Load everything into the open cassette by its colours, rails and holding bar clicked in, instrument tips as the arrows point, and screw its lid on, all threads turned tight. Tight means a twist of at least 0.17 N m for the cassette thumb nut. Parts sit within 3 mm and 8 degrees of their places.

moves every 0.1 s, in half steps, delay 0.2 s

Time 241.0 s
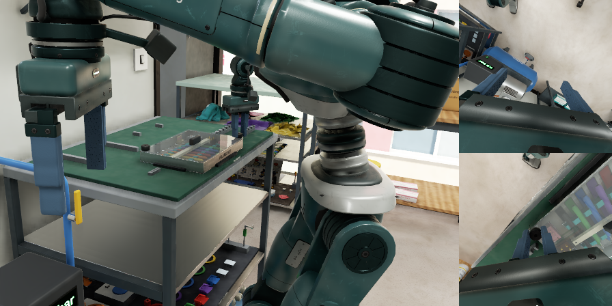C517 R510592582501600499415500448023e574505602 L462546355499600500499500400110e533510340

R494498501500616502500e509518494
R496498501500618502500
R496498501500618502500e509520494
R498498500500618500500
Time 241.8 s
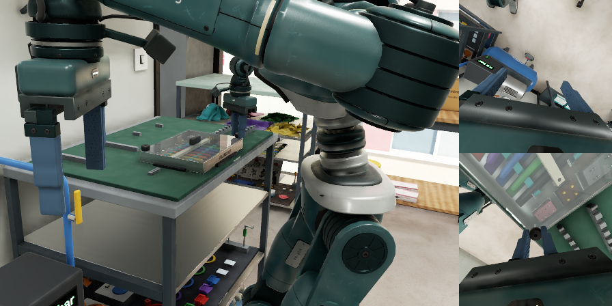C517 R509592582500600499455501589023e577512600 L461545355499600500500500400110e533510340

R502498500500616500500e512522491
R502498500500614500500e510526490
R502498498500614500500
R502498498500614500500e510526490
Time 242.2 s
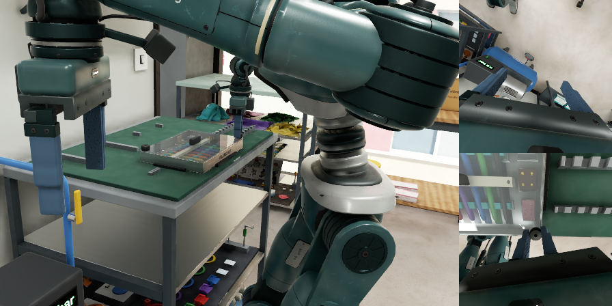C517 R509592582500600499538501593023e579517598 L461546355499600500499500400110e533510340

R502498498500616500500e511532487
R501498496500616500500e509536486
R501498496500614500500
R501498496500614500500e507532486
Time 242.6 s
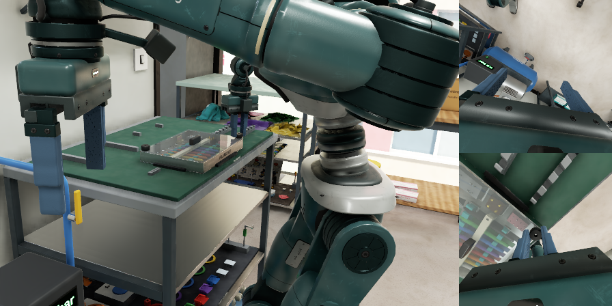C517 R509592583500600499595500532023e582523596 L461545355499600500499500400110e533510340

R499498496500614500500e507538484
R499498496498614500500
R497498497498606502500e506538480
R497498497500568502500
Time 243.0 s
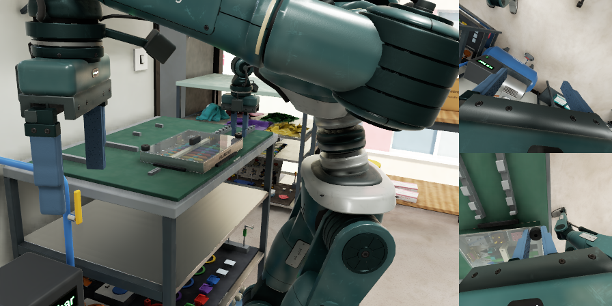C517 R509592582501600499581499442023e583530593 L462545355499600500499500400110e533510340

hold
hold
hold
R495498497498500500508
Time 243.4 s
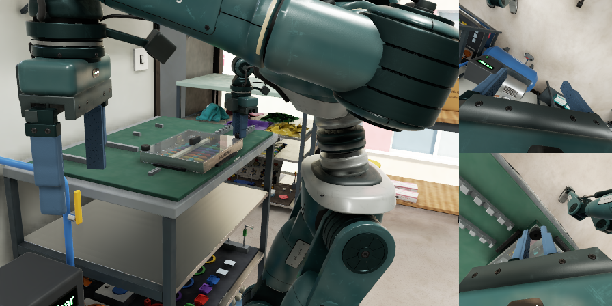C517 R509592582501600499560499420023e584534591 L462545355499600500499500400110e533510340

hold
R498500500500498500500
hold
R500500500500478500500
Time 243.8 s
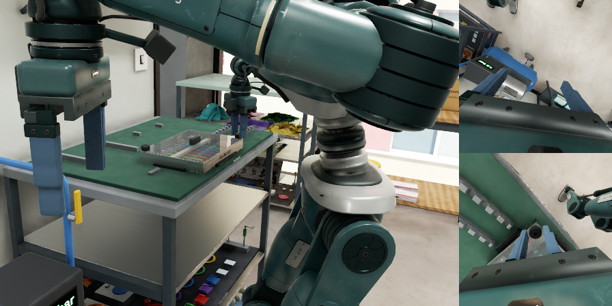C517 R509592582500600499560499420031e583534591 L461546355499600500500500400110e533510340

R500500500500442500500e498482509
R500500500500410500500
R500500500500392500500e500464516
R500500498498382500500e495466515
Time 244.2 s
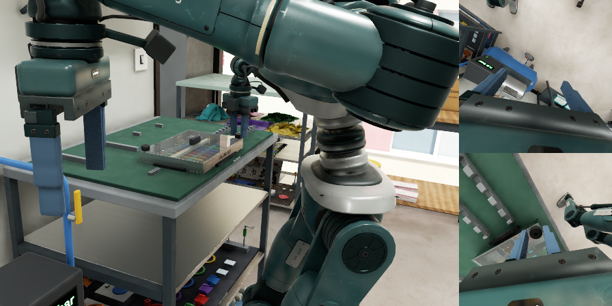C517 R509592582500600499586499448031e583530593 L461546355499600500500500400110e533510340

R500498498498380500500
R500500500500380500500e491466514
R498500500500380500500
R498500500500380500500e492472512
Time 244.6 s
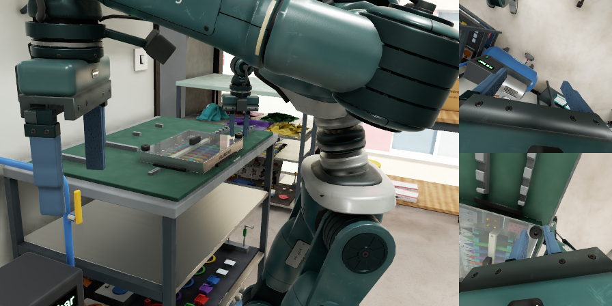C517 R509592582500600499594500533031e581522597 L461546355499600500499500400110e533510340

R500500498500380500500
R500500498500380502500e491478506
R500500498500380500500
R500500500500382500500e493482506
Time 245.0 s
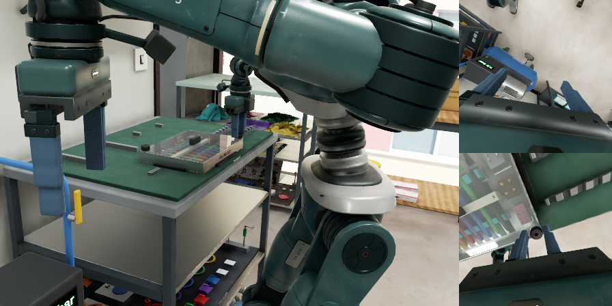C517 R509592582500600499533501594031e579516599 L461546355499600500500500400110e533510340

R500500500498380500500
R500500500498380500500e495480505
R500500498500380500500
R500500500500380502500e491482504
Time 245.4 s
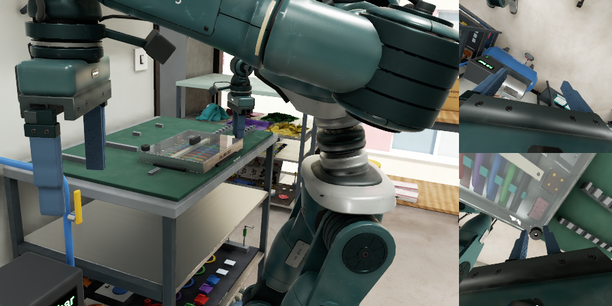C517 R509592582500600498448501585031e577511601 L462546355499600500500500400110e533510340

R500500500500380500500
R502500500500380500500e495484503
R500502498500380500500
R500502500500388500500e493488504
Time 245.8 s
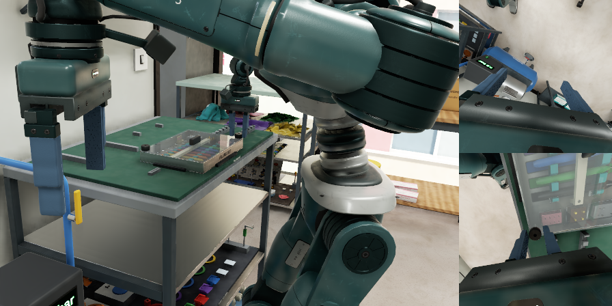C517 R509592582500600499401500513031e575507602 L461546355499600500499500400110e533510340

R500500500500400500500
R500500500500430500489
R500500500500468500500
hold
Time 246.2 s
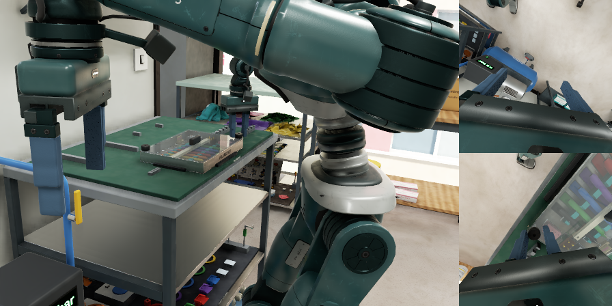C517 R509592582500600499416500445029e573504603 L462546355499600500499500400110e533511340

hold
R496500499500526502500e506510499
R496500499500570502500
R496500499500604502500e507516496
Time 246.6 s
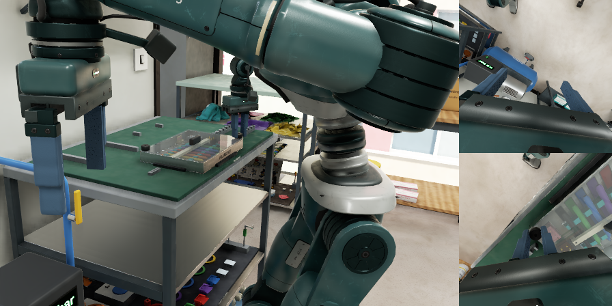C517 R509592582501600499415500448023e573504602 L462546355499600500500500400110e533510340

R496498499500614502500
R496498499500616502500e509518494
R496498499500616502500
R496498499500618502500e509522494
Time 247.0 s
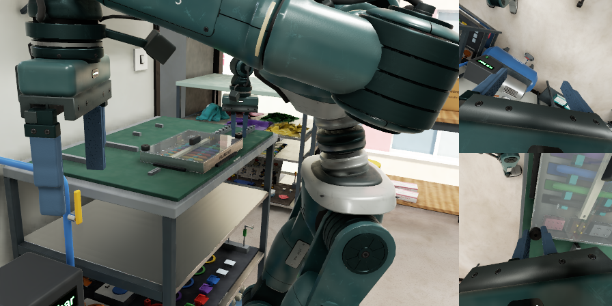C517 R509592582500600499403501524023e575507602 L461546355499600500500500400110e533511340

R498498500500616500500
R498498500500616500500e513524493
R500498500500616500500
R500498500500616502500e510520492
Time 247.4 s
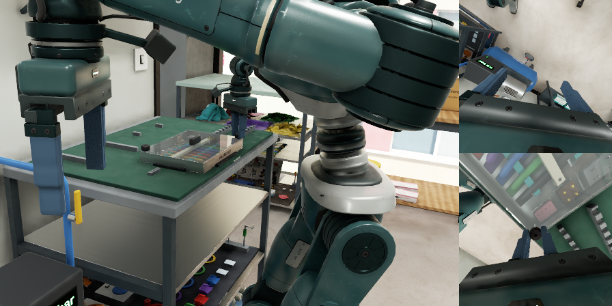C517 R509592582500600499455501589023e577512600 L461546355499600500500500400110e533510340

R500498500500614500500e510524492
R500498498500614500500
R500498498500614500500e510524492
R502498498500616500500
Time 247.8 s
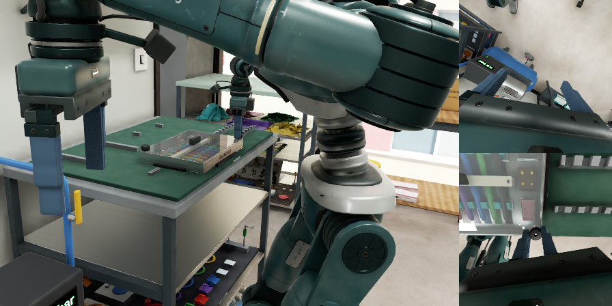C517 R509592582500600499537501593023e579516599 L462545355499600500499500400110e533510340

R502498498500616500500e511532487
R502498498500614500500
R502498498500614500500e509534486
R499498496500614500500
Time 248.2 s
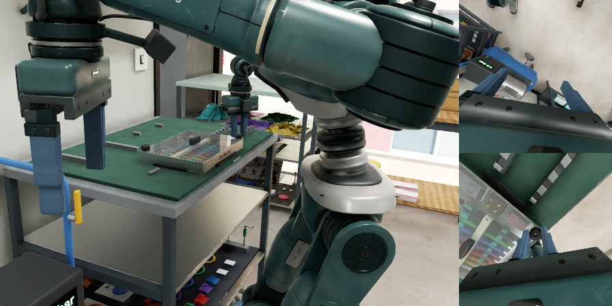C517 R509592583500600499595500533023e581522597 L461546355499600500499500400110e533510340

R499498496500614500500e507534486
R499498496500614500500e511538483
R500498498500614502500e507542478
R498498498500590502500
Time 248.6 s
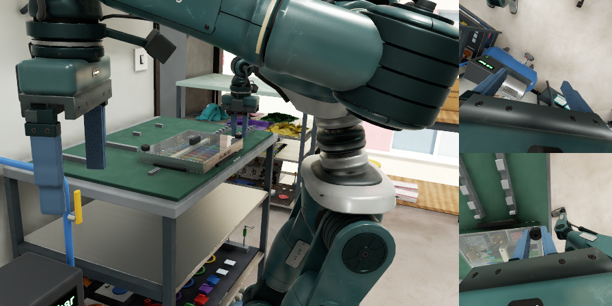C517 R509592582501600499587499451023e583529593 L462545355499600500499500400110e533510340

R498498498500544502500
hold
hold
R498498498498500500508
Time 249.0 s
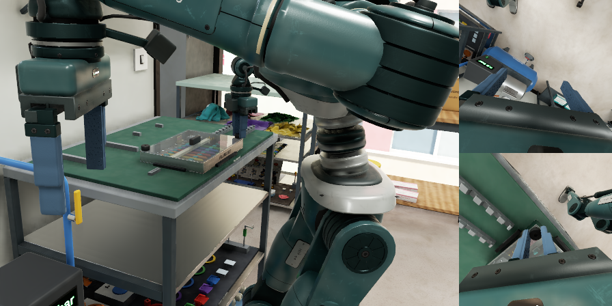C517 R509592582500600499560499420023e583533591 L462545355499600500499500400110e533510340

hold
hold
hold
R500500500500492500500
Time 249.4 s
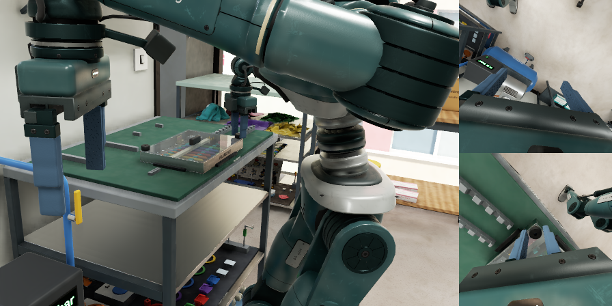C517 R509592582500600498560499420031e583533591 L461546355499600500500500400110e533510340

R500500500500460500500e497488507
R498500500500424500500
R500500500500400500500e493468516
R500500500500386500500
